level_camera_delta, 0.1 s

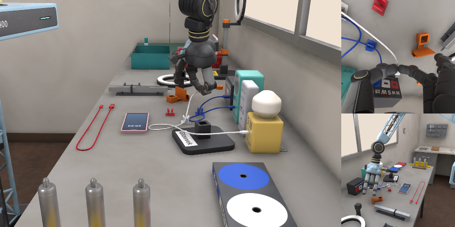R 96 297 1033, 7 96 27, -46 -21 87, 0, tips 0 -13 158, 30 100 174, 0 9 160, -30 99 173. Camera 351, 0 34 94, 100 -1 0

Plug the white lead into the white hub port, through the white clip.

R515503505494522499500t500503498i500501499m500496498r500501500
